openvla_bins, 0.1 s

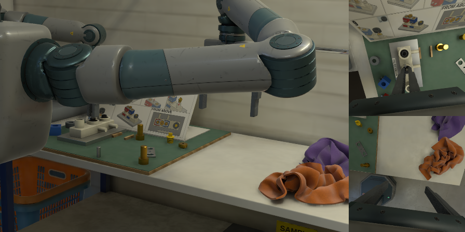R 132 -21 1327, -4 97 23, 86 15 -49, 128. L -271 -8 1781, -3 97 23, 86 14 -49, 11. Base. Camera 495, 4 -97 -23

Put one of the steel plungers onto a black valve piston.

128 128 128 128 128 128 255 128 129 128 128 128 129 47 128 128 128
